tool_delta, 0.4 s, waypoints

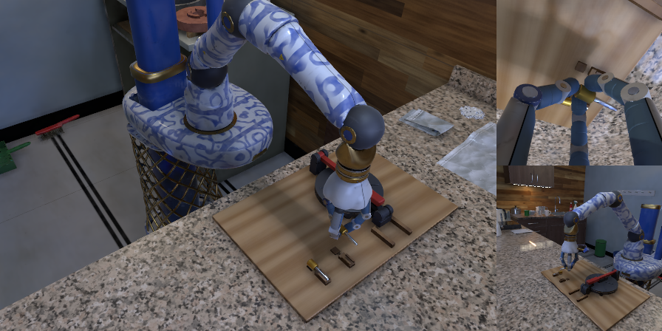R 192 657 562, 0 100 -1, 52 -1 -86, 10, tips 0 -9 145, 13 8 146, -13 7 146. Base. Camera 1583, 0 66 75, 100 -1 0

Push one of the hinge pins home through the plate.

R581496468501500566490t500502499i494498497m507498497 B500500500
